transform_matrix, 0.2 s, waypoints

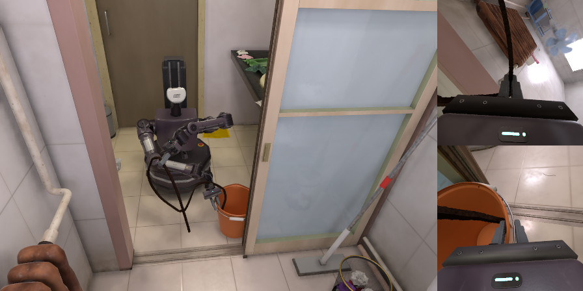R 601 235 242, 65 29 -70, 27 -95 -14, 20. L 704 -75 697, 86 -49 -14, 46 62 64, 4. Camera 1818 22 1556, -82 13 -56, 13 99 4
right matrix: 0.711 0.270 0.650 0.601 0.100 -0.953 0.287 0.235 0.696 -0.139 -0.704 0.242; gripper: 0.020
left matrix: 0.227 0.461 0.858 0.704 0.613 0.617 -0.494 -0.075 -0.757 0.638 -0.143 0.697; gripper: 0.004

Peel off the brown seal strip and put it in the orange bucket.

right matrix: 0.709 0.270 0.652 0.601 0.097 -0.952 0.289 0.235 0.699 -0.141 -0.701 0.242; gripper: 0.015
left matrix: 0.226 0.462 0.858 0.704 0.611 0.619 -0.494 -0.075 -0.759 0.636 -0.142 0.698; gripper: 0.000
